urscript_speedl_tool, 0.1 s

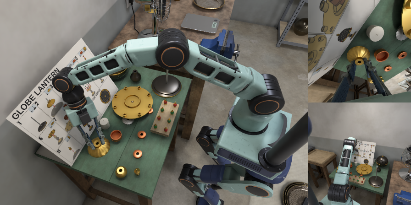R -231 753 385, 19 93 -31, 85 0 53, 29. Camera 799, 0 79 61, 100 0 0

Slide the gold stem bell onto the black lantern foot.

speedl(in_tool([-0.036, 0.000, -0.093, 0.00, 0.00, 0.00]), a=5)
rq_move(212)
